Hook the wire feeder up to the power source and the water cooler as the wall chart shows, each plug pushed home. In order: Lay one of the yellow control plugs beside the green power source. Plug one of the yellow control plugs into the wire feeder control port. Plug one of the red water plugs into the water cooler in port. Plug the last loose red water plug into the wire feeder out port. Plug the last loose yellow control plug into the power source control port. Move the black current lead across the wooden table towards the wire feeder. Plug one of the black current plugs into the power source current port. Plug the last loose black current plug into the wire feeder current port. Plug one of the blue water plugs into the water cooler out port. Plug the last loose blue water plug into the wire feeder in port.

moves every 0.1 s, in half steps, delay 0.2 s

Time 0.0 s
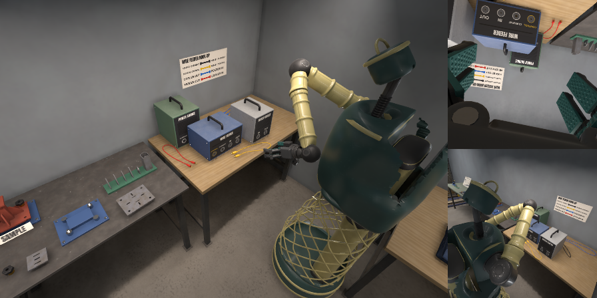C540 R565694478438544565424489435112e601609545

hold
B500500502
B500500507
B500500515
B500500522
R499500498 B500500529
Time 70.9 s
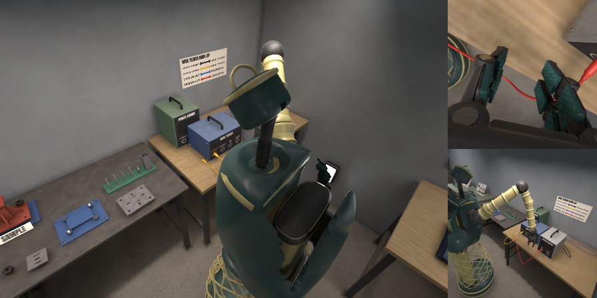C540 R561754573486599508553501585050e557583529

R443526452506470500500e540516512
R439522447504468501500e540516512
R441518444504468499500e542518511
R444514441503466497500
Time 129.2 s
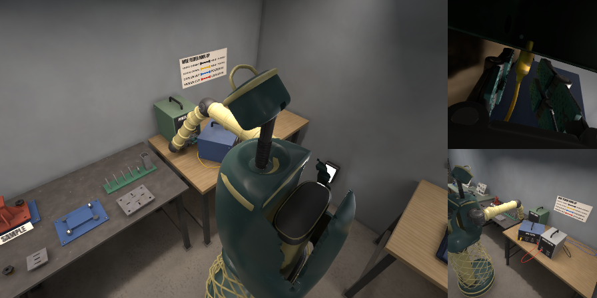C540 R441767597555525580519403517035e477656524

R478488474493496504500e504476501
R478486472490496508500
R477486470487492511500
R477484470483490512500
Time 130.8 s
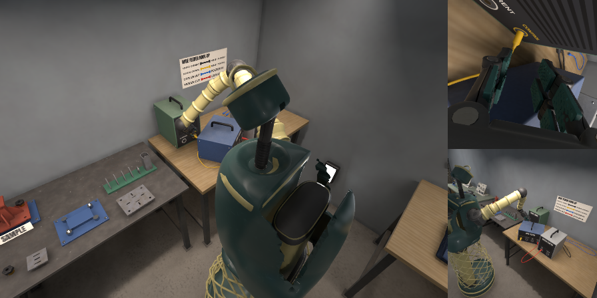C540 R442733576515572568545434561042e516607534

R552414486478504527500e654462512
R558418484473500526503e659460500
R561428481467492526500e650454482
R558436478465488527500e643458472
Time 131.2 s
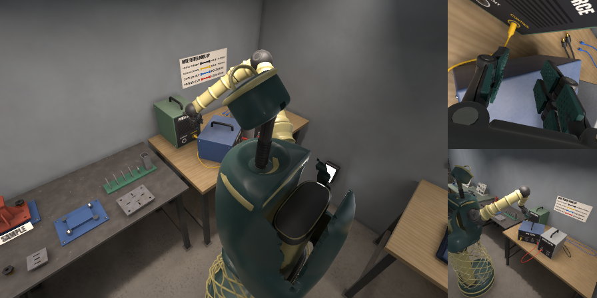C540 R453714573500583556558454567049e546596537

R550440481469488521500e630482478
R542450486477492514500
R525470493487496506500
R510490499
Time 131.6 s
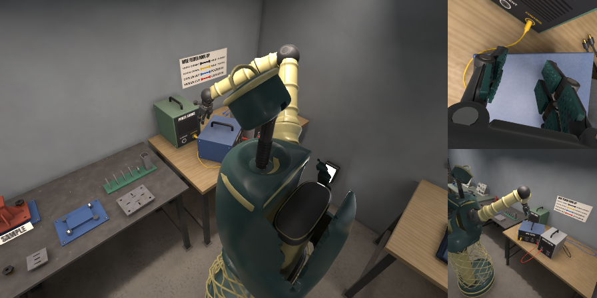C540 R465700568481591535557481580050e577588532

R500500500497500499500
hold
R499498498
hold
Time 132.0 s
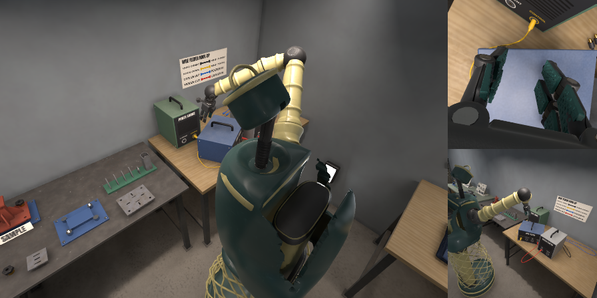C540 R468698568479593531557486581050e586590532

R500500500
hold
hold
R499498498
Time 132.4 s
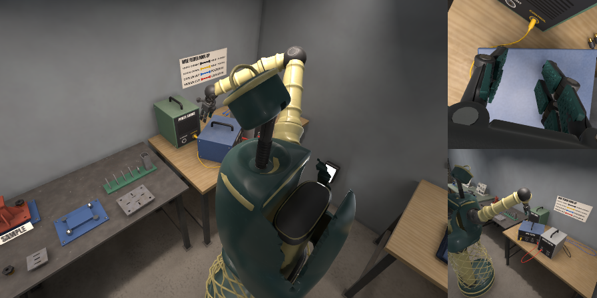C540 R468698568479593531557486581050e586590532

hold
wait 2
B500500503
B500500508
R497500499 B500500514
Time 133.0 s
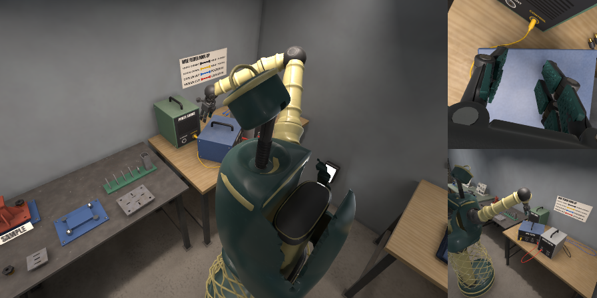C540 R468698568479593531557486581050e586590532

B500500521
B500500527
R497500497 B500500533
B500500540
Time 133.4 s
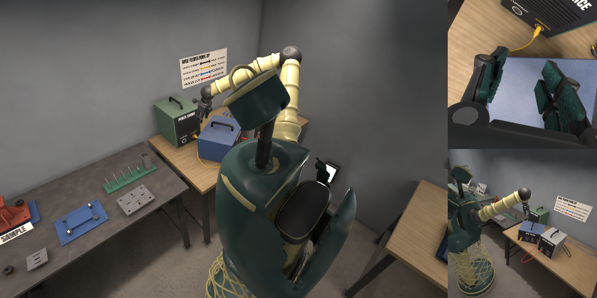C540 R460698565477593530553486583050e579590534

B500500545
R497498499 B500500550
R497498499 B500500556
B500500560
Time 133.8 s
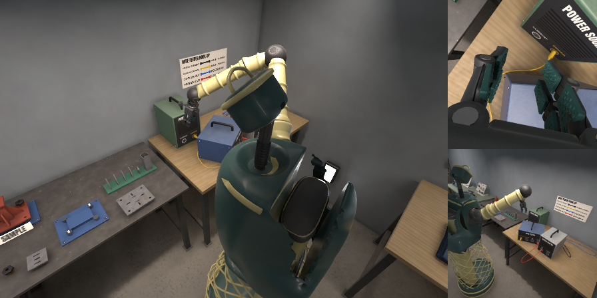C540 R438698554474593527543486589050e560590537

R499500496 B500500565
B500500569
R499498496 B500500572
B500500575
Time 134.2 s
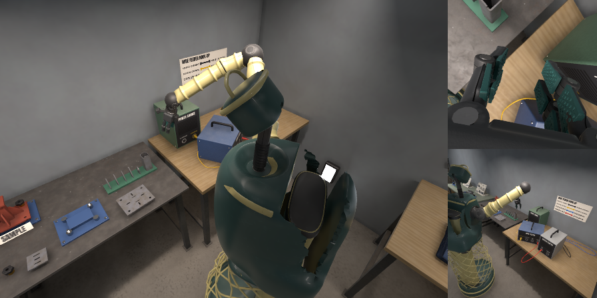C540 R410698536470593523528486595050e529590538

B500500577
B500500580
B500500582
B500500583
